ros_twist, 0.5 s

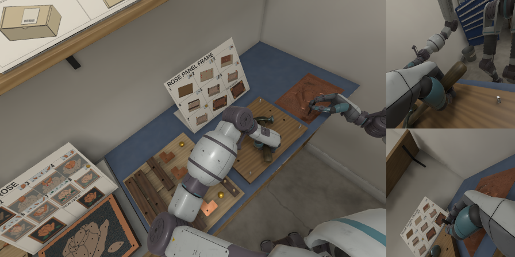R 585 -202 883, 26 97 0, 96 -26 -4, 4, tips 22 46 153, 29 70 155, 6 70 154. L 460 89 848, -2 -4 -100, 37 93 -4, 0, tips 17 -57 148, 30 -61 153, 4 -64 154. Base. Camera 186 352 1607, 54 1 -84, -24 -96 -16

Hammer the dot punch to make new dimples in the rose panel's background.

right_twist: {linear: {x: 0.000, y: 0.000, z: 0.000}, angular: {x: 0.00, y: 0.00, z: 0.00}}
right_gripper: {position: 0.000}
right_thumb: {thumb_x: 0.000, thumb_y: 0.000, thumb_z: 0.000}
right_index: {index_x: 0.000, index_y: 0.000, index_z: 0.000}
right_middle: {middle_x: 0.000, middle_y: 0.000, middle_z: 0.000}
left_twist: {linear: {x: 0.000, y: 0.000, z: 0.000}, angular: {x: 0.00, y: 0.00, z: 0.00}}
left_gripper: {position: 0.018}
left_thumb: {thumb_x: 0.007, thumb_y: 0.045, thumb_z: 0.008}
left_index: {index_x: 0.001, index_y: -0.031, index_z: 0.003}
left_middle: {middle_x: 0.001, middle_y: -0.025, middle_z: 0.002}
cmd_vel: {linear: {x: 0.000, y: 0.000}, angular: {z: 0.000}}
